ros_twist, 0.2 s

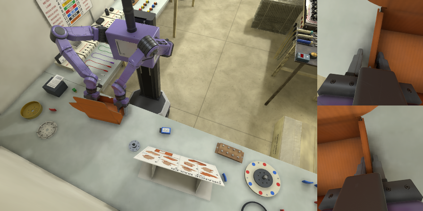R 527 -145 32, 48 -1 -88, 10 -99 7, 16. L 502 86 25, 43 16 -89, 10 -99 -13, 36. Base. Camera 967 559 1105, -48 -21 -85, -35 94 -3

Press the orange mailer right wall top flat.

right_twist: {linear: {x: 0.001, y: -0.003, z: -0.015}, angular: {x: -0.05, y: -0.02, z: -0.03}}
right_gripper: {position: 0.011}
left_twist: {linear: {x: -0.001, y: 0.002, z: 0.001}, angular: {x: 0.00, y: 0.00, z: 0.00}}
left_gripper: {position: 0.036}
cmd_vel: {linear: {x: 0.000, y: 0.000}, angular: {z: 0.00}}
